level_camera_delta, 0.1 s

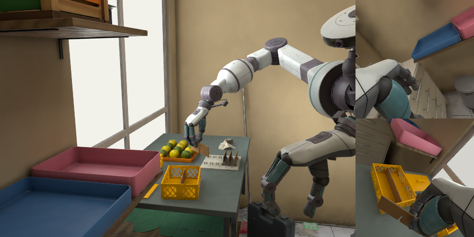R 78 418 1518, 1 100 0, -82 1 -57, 0, tips 22 50 154, 34 69 155, 10 68 155. L 220 301 613, -20 98 -5, 96 21 18, 59, tips 21 -18 154, 34 -97 155, 9 -98 155. Base. Camera 574, 0 19 98, 100 2 0

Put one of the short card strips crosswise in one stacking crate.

R478498469499486500501t501512496i499496498m499495498 L501500500500500500501t500500500i500499500 B500500500
